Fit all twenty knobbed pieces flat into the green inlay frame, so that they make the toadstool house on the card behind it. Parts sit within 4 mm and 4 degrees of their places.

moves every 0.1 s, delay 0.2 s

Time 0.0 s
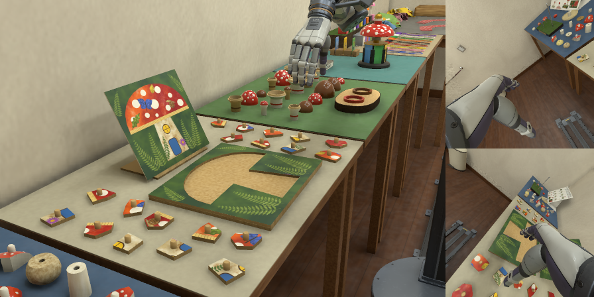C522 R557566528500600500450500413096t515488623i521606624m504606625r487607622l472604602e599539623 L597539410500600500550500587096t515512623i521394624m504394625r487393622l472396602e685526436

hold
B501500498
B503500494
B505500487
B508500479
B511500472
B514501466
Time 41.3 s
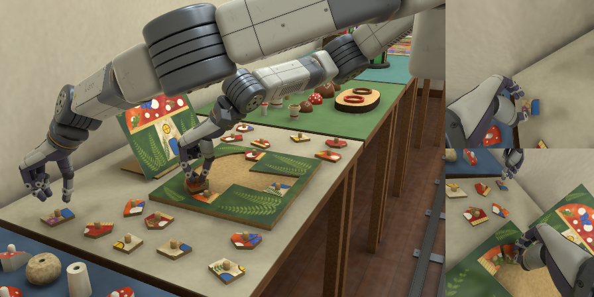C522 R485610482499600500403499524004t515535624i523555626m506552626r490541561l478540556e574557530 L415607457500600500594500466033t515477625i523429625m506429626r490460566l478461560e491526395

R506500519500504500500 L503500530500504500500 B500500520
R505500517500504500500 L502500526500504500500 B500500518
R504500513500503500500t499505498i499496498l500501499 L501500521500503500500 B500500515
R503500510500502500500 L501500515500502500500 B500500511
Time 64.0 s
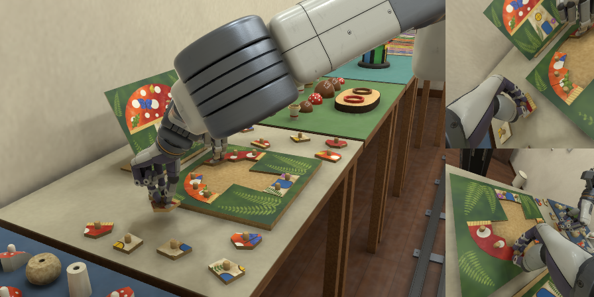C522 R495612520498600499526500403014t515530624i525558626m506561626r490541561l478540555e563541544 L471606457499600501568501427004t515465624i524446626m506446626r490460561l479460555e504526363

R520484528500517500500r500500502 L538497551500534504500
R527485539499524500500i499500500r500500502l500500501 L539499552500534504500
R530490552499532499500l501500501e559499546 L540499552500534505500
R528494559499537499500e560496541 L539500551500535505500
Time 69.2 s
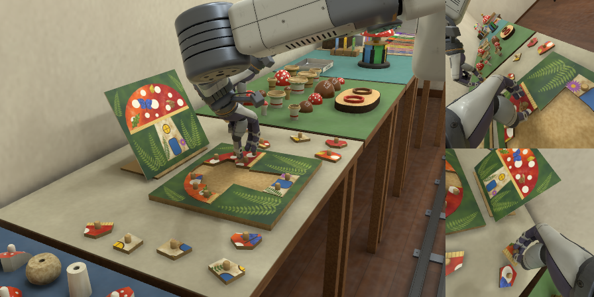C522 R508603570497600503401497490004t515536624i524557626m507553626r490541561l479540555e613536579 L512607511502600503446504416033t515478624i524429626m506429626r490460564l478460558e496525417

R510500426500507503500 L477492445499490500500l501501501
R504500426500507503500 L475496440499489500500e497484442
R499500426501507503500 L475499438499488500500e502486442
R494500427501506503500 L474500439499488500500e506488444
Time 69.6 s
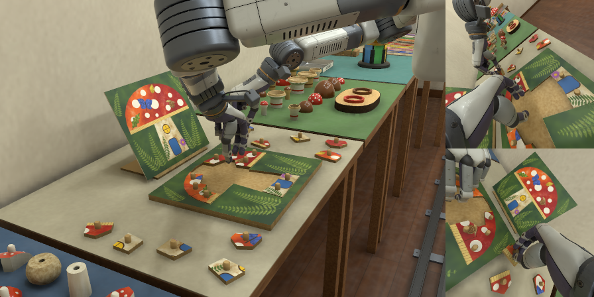C522 R513603543493600503400493498003t515537625i524558626m506552626r490541561l479540555e616542576 L504603493501600503457503410033t515478624i524429626m506429626r490460566l478460559e493520401

R489500428501506503500 L475500439499488499500e511492444
R484500429500506503500 L475501439499488500500e515493446
R479500430500506504500 L474500439499488500500e519493447
R477501435501506503500 L474501439499488500500e521495452
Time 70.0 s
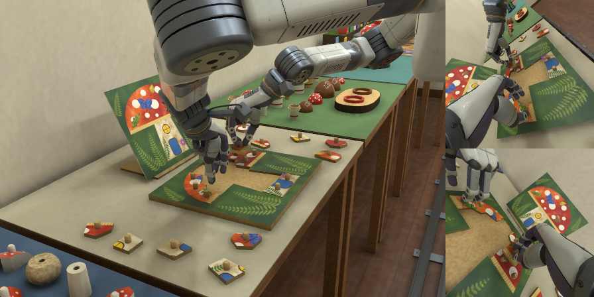C522 R510603514489599505401489507003t515537625i524558626m506552626r490541561l479540555e607556564 L494603468501600502473502404033t515478624i524429626m506429626r490460566l479461559e495515378

R477503442501505503500 L474500438499488500500
R480504456501504502500 L476500443499489500500
R486508469 L479501449499490500500
R491509483500501501500 L483502461499492500500
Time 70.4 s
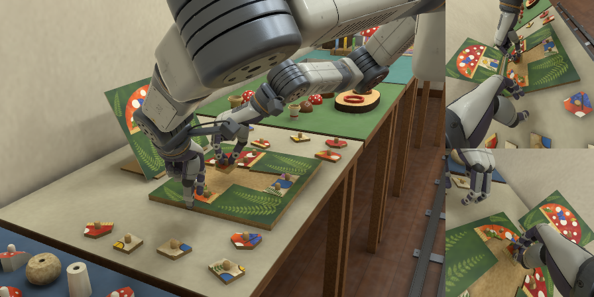C522 R500604487485599507402484515003t515537625i524558626m506552626r490541561l479540555e589568540 L482603440500600501491501400033t515478624i524429626m506429626r490460566l479461559e507512353

R496511492 L488504472499494500500
R498510498 L492504484
R500508499 L497505492
R500505500 L499505497
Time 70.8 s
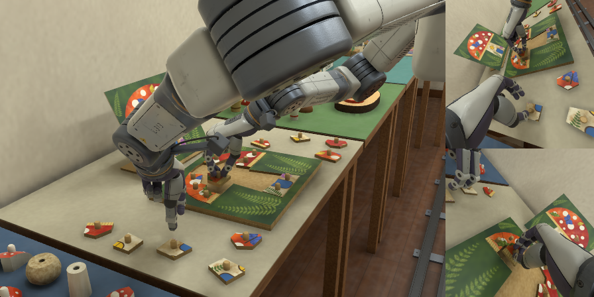C522 R497607482484599507403483516003t515537625i524558626m506552626r490541561l479540555e587570535 L477604428500600501500501400033t515478624i524429626m506429626r490460566l479461559e511512346

L500505499499499500500e498498502
R500501501 L500504500e497498503
L500502501
L500502500
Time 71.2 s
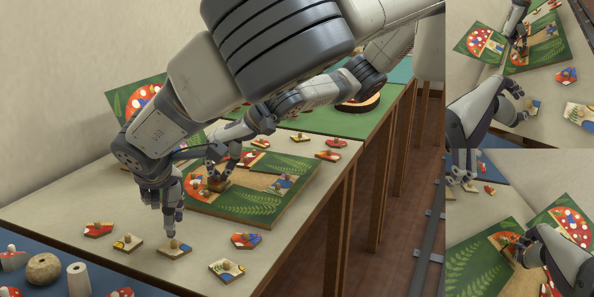C522 R497609482484598507403483516003t515537625i524558626m506552626r490541561l479540555e587570535 L477606427500600500501500400033t515478624i524429626m506429626r490460566l479461559e511512346

hold
hold
hold
R500503500500499502500 L500509501t500495500i500506500m500505500
R501506500500497503500 L500518501501500501500
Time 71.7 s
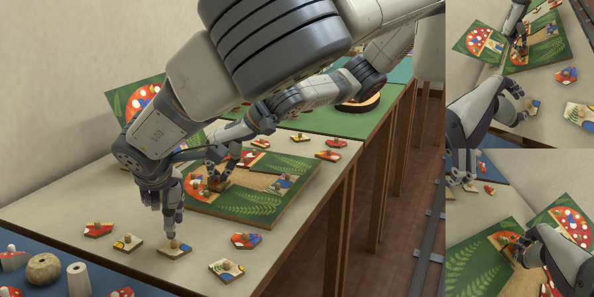C522 R497609482484598507403483516003t515537625i524558626m506552626r490541561l479540555e587570535 L477606426500600500501500400033t515478624i524429626m506429626r490460566l479461559e511513346

R501507500500497503500 L500521500i500506500m500506500
R500504500 L500516500t500496500i500506500m500506500
R501502499 L500510500t500496500i500506500m500505500
R502501499500500499500 L500506500t500496500i500506500m500506500
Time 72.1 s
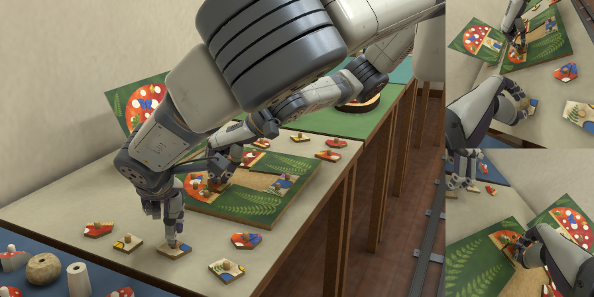C522 R497611482481598507403480513003t515537625i524558626m506552626r490541561l479540555e589571536 L477612427500600500501500400024t515473624i524435626m506434626r490460566l479461559e511516348

R501502499499500496500e496496501 Lt500496500i500506500m500506500
R498502500497500493500e492494501 Lt500496500i500506500m500506500
R497502501495500491500 Lt500496500i500507499m500506499
R497502501495500491500 Lt500496500i499506499m500506499
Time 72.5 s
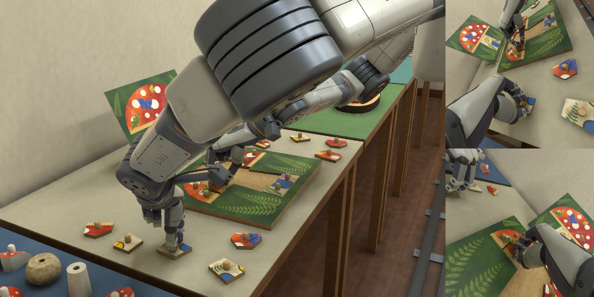C522 R498612481483598506403482513003t515537625i524558626m506552626r490541561l479540555e589571536 L477615427499600500501500400012t515469624i524442626m506441626r490460566l479461559e510517349

R497501500496500493500 Lt500499500i499502500m500501500
R498501499497500495500 Lt500495498i499501499m500501499r500500498l500500499
R499501498 Lr500500497l500500498
R499501499500501499500 Ll500500497
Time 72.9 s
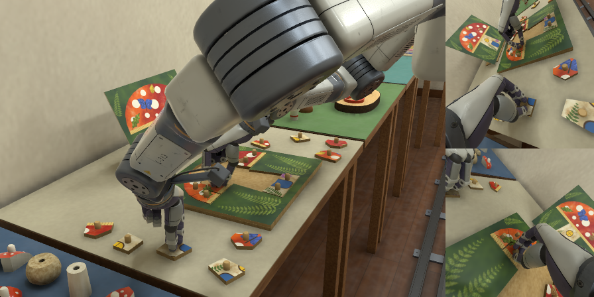C522 R497613482495600500401495514003t516537625i524558626m506552626r490541561l479540555e585568535 L477615427499600500501500400005t515467625i524447626m506446626r490460566l479461559e510517349

Lt500497499i500502499m500502499r500500497
R500501499500501500500
hold
Lr500499499l501499499
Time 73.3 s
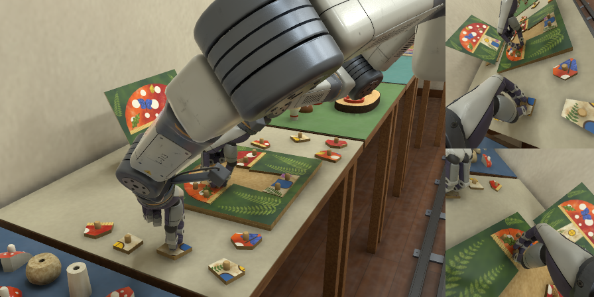C522 R497613481496600499401497515003t515537625i524558626m506552626r490541561l479540555e585568535 L477615427499600500501500400005t515466624i524446625m506445625r490460563l478461556e510517349

hold
Rt500503499i500497499m500500499 L500497500
Rt500499500i500499500m500499500 L500492500
Rt500498500i500502500m500502500 L499489500
Rt500496500i500505500m500504500 L499490499
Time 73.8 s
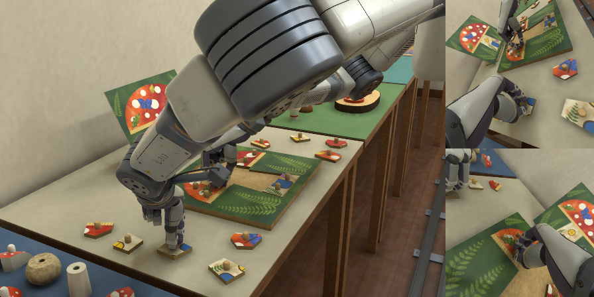C522 R497613481496600499401496515003t515537625i524558626m506552626r490541561l479540555e585569535 L477614427499600500501500400005t515466624i524447625m506445625r490459561l479460555e511517348

R500498500t500490499i499511499m500513500r500500501l500500501 L503490503500503500500
R500492500t500487500i499515499m500521500r500500502l500500502 L508487510500506500500
R503486504500498500500t500490500i500509500m500516500r500499504 L515484522500512500500e492492508
R510482510500495500500m500507500l500500502 L523484533500518499500
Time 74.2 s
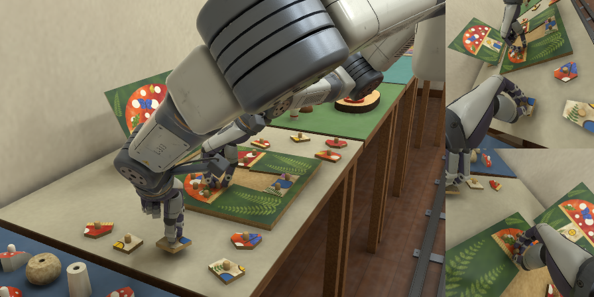C522 R497613481496600499401497515012t515532625i524563626m506557626r490541561l479540555e585569535 L477611427499600500500500400005t515466624i524447625m506445625r490459561l479460555e511515347

R522482519501490500500i501499500r500500502l500500502 L531486543500524499500
R533484528501484500500r500500502e527485546 L537491550500528500500
R544488537501479500500e539477558 L540495554500531500500
R551492544501475499500l500499501 L541498555500532500500
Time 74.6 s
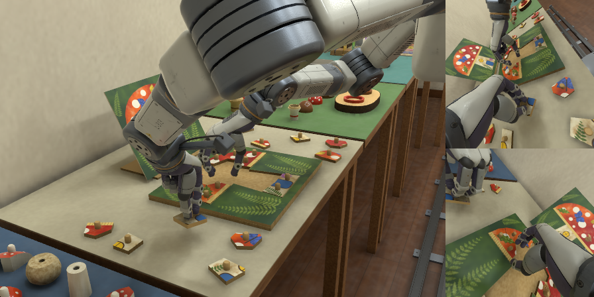C522 R501607484496600499400496508034t515523625i524572626m506572626r490540565l478540558e587567541 L486604439500600501477501403005t515466624i524447625m506445625r490459561l479460555e506514353

R556497546500473499500l501499501 L539499554500531500500e478509558
R558499548500472499500 L541500555500531500500e481508563
R558500548500472499500 L540499554500531500500e486510567
R557500548501472498500 L541500554500531500500e492512570
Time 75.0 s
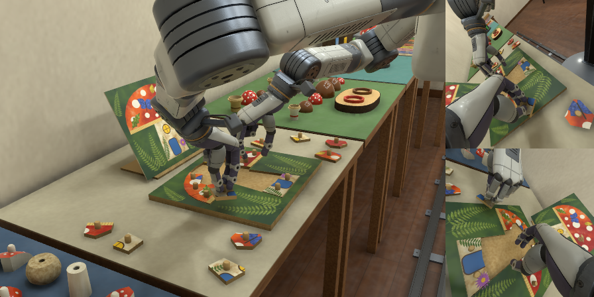C522 R520603501497600500403497476034t515522625i524571625m506571626r490540566l478539559e606556565 L502603461500600501438500422005t515466624i524447625m506445625r490459561l479460555e497517373

R555500546500473498500 L536501549501528500500e498511566
R552500544500474499500 L530502541501524500500e503511558
R550500543500476499500 L524503532500519500500e506510547
R550500542500476499500 L518506523500513500500e506509535
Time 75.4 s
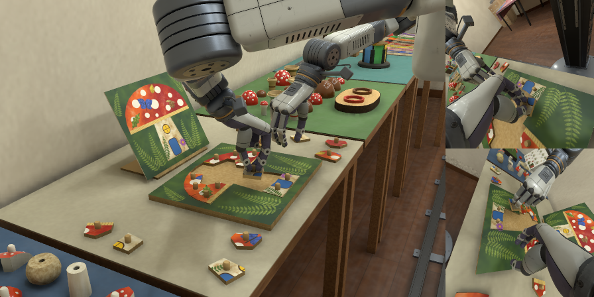C522 R544603519499600500420499441034t515522625i524571625m506571626r490540566l479539559e628533581 L518603482500600501411500455005t515466624i524447625m506445625r490459561l479460555e493521401

R548500540500476499500 L511508515500508500500e506508524
R545501538500477499500 L506510508500505500500e505508514
R541502535500479499500 L503510504e503505508
R532504527500484499500 L500509501
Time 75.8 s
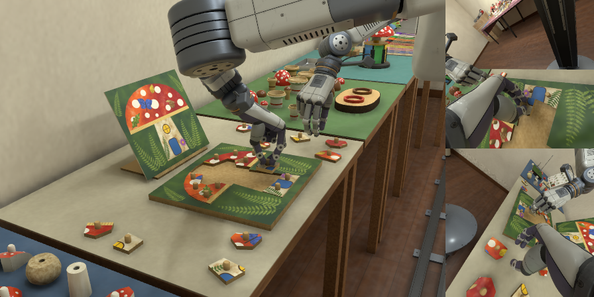C522 R564603536499600500444500417034t515522625i524571625m506571626r490540566l479539559e644518583 L526605493500600500403500475005t515466624i524447625m506445625r490459561l479460555e496525416

R522504519500490499500 L500506501t501496499i499501500r500499499
R511505510500494499500 L500504500
R505506505
R501506501
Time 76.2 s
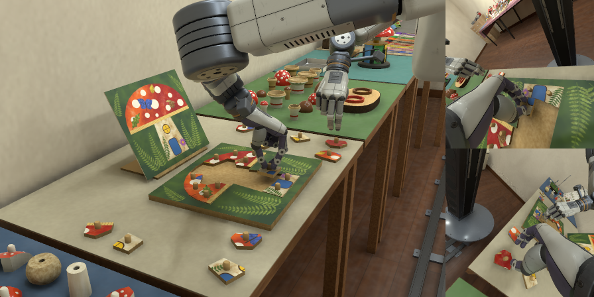C522 R578604548500600500465500407034t515522625i524571625m506571626r490540566l479539559e651513582 L526609494500600501403500477005t515466624i524446625m506445625r490459561l479460555e497527418

R500505500
R500503500
R500502500 L500500500
hold
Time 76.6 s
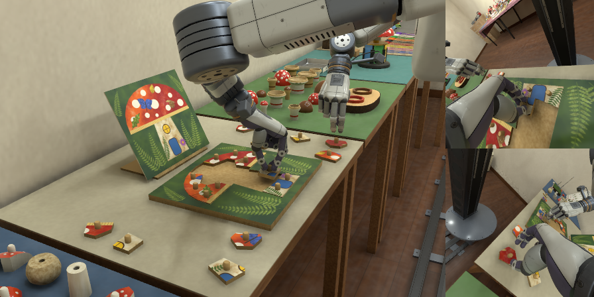C522 R579606548500600500466500406034t515522625i524571625m506571626r490540566l479539559e651514582 L526609494500600501403500477005t516466624i524446626m506445625r490458561l479460555e497527418

hold
hold
R500509500t500506500i500495500m501494500 L499504500500502499500
R499518501 L499507500499504499500
R500521501t500506500i500495500m500494500 L499508500
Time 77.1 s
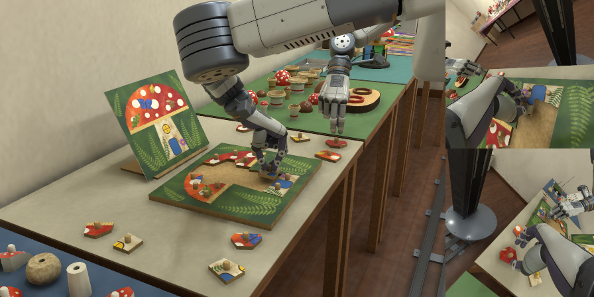C522 R579607548500600500466500406034t515522625i524571625m506571626r490540566l479539559e650514582 L526609494500600501403500477005t516466624i524446626m506445625r490458561l479460555e497528418

R500516501t500505500i500495500m500494500 L500506500
R500510500t500505500i500495500m500494500 L501504500
R500506499t500505500i500495500m500494500 L503502501
Rt500505500i500495500m500494500 L503501501
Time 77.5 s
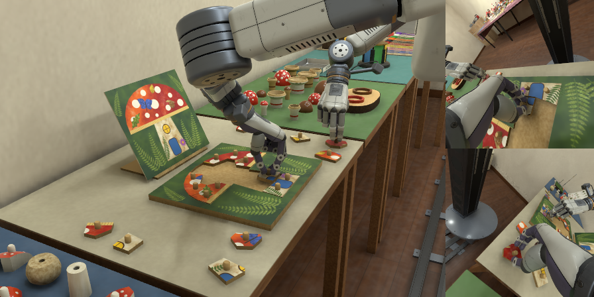C522 R578614549500600500466500406019t515530625i524564625m506563626r490540566l479539559e648518582 L526612494501600500402501480005t516466624i524446626m506445625r490458561l479460555e498529420

Rt500505500i500495500m500494500 L503501501
Rt500505500i500494500m500494500 L503500501
Rt500501500i500494500m500499499
Rt500500499i500494500 L501500500
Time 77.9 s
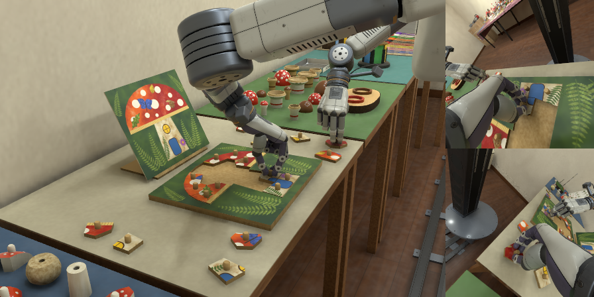C522 R578615549500600500466500406007t515535625i524558626m507557626r490540566l479539559e647518582 L527613494501600500402501480005t516466624i524446626m506445625r490458561l479460555e498530420

Rt500505498i499499499m500496498 L500501500500499500500
Rt500508498i499499499m500494499r500501498l500500499 Lt499497499
Ri499500499r500500497l500500498
Rl500500497
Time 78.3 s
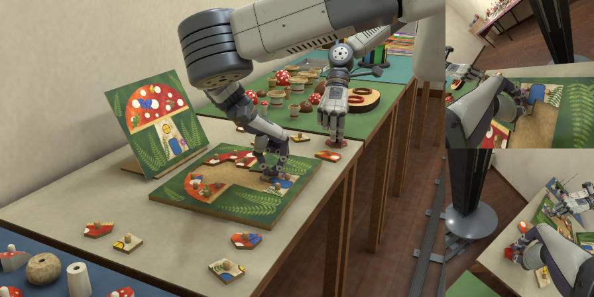C522 R578615549500600500466500406005t515535625i524554626m507556626r490540566l479539559e647518582 L527613494501600500402501479005t516466624i524446626m506445625r490458561l479460555e498530420

Rm499496498r500500497
Rl500501498
hold
Rr499501499
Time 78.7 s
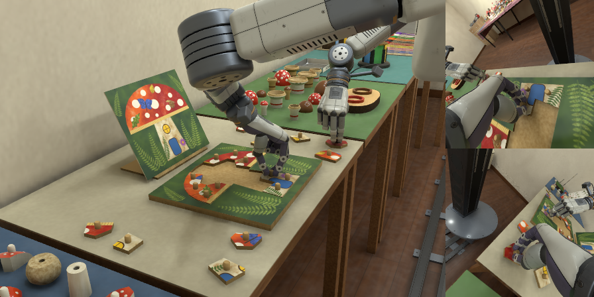C522 R578615549500600500466500406004t515536625i524555625m507555626r490540562l479539556e647518582 L527613494501600500402501479005t515466624i524446626m506446625r490458561l479460555e498530420

R500497500 Lt500498500i500501500m500501500
R500492500 Lt500501500i500501500m500501500
R496486498500498500500 Lt500502500i500498500m500498500
R488480494500495500500 Lt500504500i500495500m500495500
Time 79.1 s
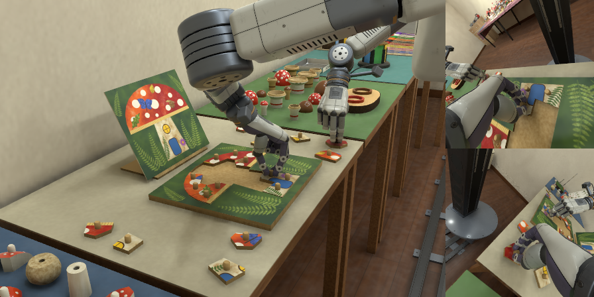C522 R578614549500600500466500406004t515536625i524555626m506555626r490541561l479540555e648517582 L527613494501600500402501479005t515466624i524446626m506445625r490458561l479460555e498530420

R475478489500491500500 L499497500t500510500i500484500m500487500r500500501l500500501
R462481483500486500500e466512505 L499492500t500511500m500485500r500500502l500500502
R451487477500481500500 L498487495t500506500i500488500m500489500
R443492474500478500500 L495484487t500502500i500495500r500500502l500500502
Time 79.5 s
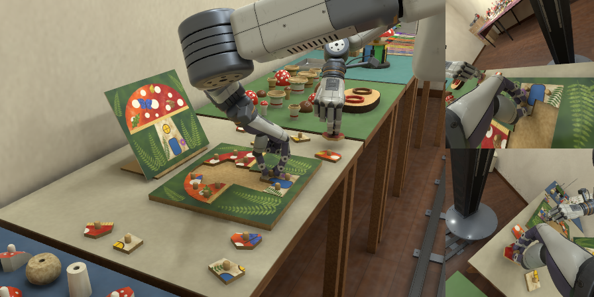C522 R574607547500600500472500404004t515536625i524555626m506555626r490541561l478540555e646518583 L528613494501600500402501479015t515471624i524441626m506440625r490458561l479460555e498530420

R438495471500477500500 L491483474r500500502e490484473
R435497469500476500500 L486484460e490484461
R436499469500476500500 L483489447500501500500r500500502l500501501e492486449
R437500469500476500500 L480494438r500501501e496489441
